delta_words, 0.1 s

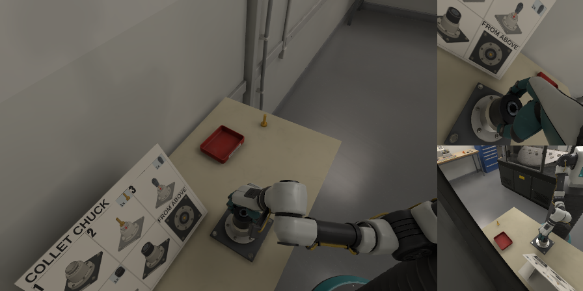R 50 720 344, 0 100 -1, -76 1 65, 52, tips 15 13 125, 24 80 125, 6 79 125, -10 40 59, -21 40 54. Base. Camera 815, -2 76 65, 100 3 0

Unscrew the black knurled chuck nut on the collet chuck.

R down 1 near 1 ccw 30 close 15t498520497i499488499m500488498r500501498l500501499 B500500500
